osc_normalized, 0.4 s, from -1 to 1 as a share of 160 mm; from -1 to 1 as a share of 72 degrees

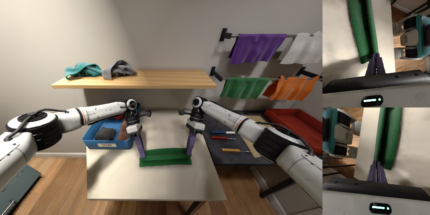R 455 -141 55, -54 20 -81, 84 4 -55, 4. L 440 92 55, -53 -25 -81, -83 -4 55, 3. Base. Head 0 38. Camera 157 0 577, 79 0 -61, 0 -100 0

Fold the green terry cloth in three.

[0.096, 0.002, -0.094, -0.002, 0.039, 0.002, 0.94, 0.082, 0.005, -0.091, -0.006, 0.037, -0.001, 0.95, 0.000, 0.000, 0.000, 0.000, 0.000]
